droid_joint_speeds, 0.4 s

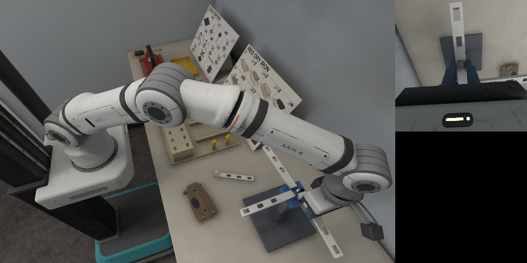R joints 37 55 53 -1 72 53, 627 -439 244, 0 -3 -100, -100 0 0, 19. Torso joints 569. Base. Camera 305 -519 811, 16 60 -78, 95 -31 -4

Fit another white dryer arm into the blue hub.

[0.01, 0.01, -0.02, 0.00, 0.01, -0.01, 1.00, 0.000, 0.000, 0.000, 0.000]
